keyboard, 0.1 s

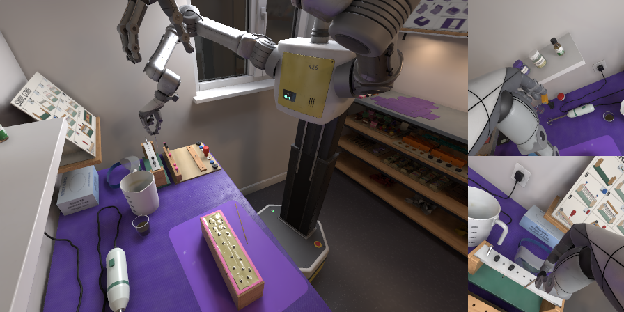R -362 473 859, -2 100 -1, -89 -2 -46, 0, tips 17 39 134, 17 62 136, 7 48 69, -11 46 61. L -149 81 493, 0 100 0, 74 0 67, 104, tips 9 10 133, 25 -112 135, 6 -113 135, -11 -113 131. Base. Camera 687, -1 58 82, 100 1 0

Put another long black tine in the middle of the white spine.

R> a2 r1 s2
